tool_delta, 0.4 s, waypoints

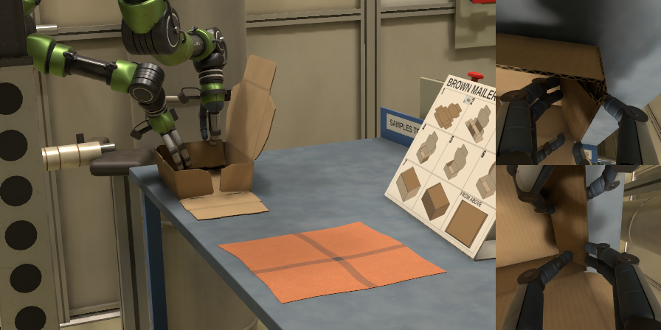R -110 443 2043, -9 96 28, -27 -29 92, 15, tips 0 -17 145, 12 16 146, -12 16 146. L -189 500 2026, 37 93 2, -28 9 96, 41, tips 0 26 145, 12 -34 146, -12 -30 146. Base. Camera 536, -1 25 97, 100 4 0

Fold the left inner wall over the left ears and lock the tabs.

R499497507500500500501t500500500i500500501m500500501 L500501502499500500485t500498500i500503500m500504500 B500500500
